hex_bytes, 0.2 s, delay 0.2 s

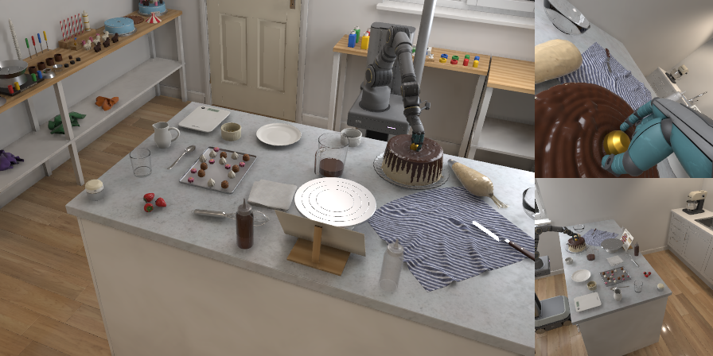R 587 1032 1727, 1 100 -9, 10 -9 -99, 26, tips 13 13 105, 13 66 106, 5 37 59. Base. Camera 1162, 1 57 82, 100 -1 0

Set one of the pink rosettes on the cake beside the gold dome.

8018047AD800800800ABE800800800800800800800800800800800800
